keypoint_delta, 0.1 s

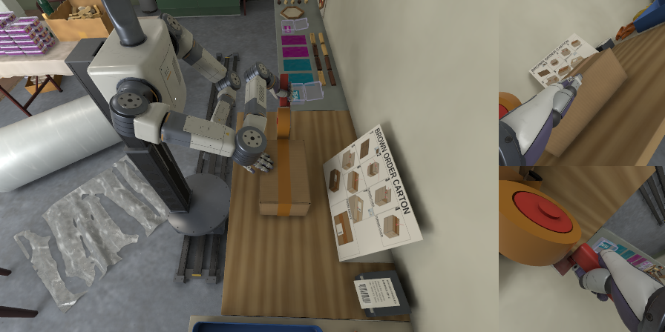R 171 677 828, 98 18 5, -18 86 47, 0, tips 42 74 93, 19 33 79, 6 29 77, -8 25 75, -18 26 77. L -32 860 568, 38 90 -20, -80 43 42, 30, tips 56 -104 74, 27 -144 97, 5 -154 102, -17 -145 97, -40 -122 87. Base. Camera 1719, -4 82 56, 100 5 0

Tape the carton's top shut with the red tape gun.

R501515492500501499500502498t504512485i500500498m500502498r499501500l504498494 L504509498501497501478513512t500500500i499506507m501509509r500505505l500499497 B500500500
